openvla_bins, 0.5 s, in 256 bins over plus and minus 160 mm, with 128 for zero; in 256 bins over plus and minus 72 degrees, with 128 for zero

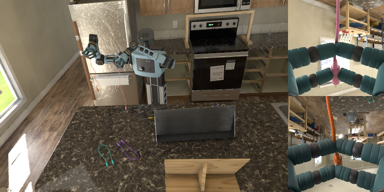R -485 -326 1807, -10 93 -36, 98 3 -20, 0, tips 19 -4 108, 19 5 108, -19 4 105, -19 -6 105. L -229 -224 1601, -66 75 -1, 50 43 -75, 0, tips 19 5 109, 19 -6 107, -19 -10 107, -19 10 107. Base. Camera 1146, -8 -84 -54

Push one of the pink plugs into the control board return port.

128 128 128 128 128 128 1 128 128 128 128 128 128 128 128 128 128 128 128 128 128 128 128 128 128 0 128 128 128 128 128 128 128 128 128 128 128 128 128 128 128
